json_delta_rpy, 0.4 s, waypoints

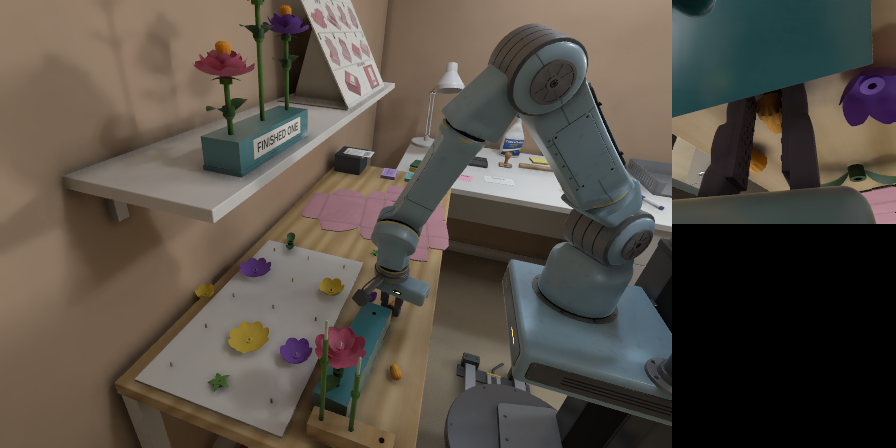R 445 161 7, -2 -5 -100, 97 -23 -1, 18. Base. Camera 390 753 535, 25 -83 -50, -95 -32 6

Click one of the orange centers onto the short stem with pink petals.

{"arm": {"position": {"x": 0.8, "y": 0.2, "z": 0.8}, "rotation": {"roll": 0.1, "pitch": -0.5, "yaw": 0.3}, "grip": 0.14}, "base": {"forward": 0.0, "left": 0.7, "turn_left": 0.0}}
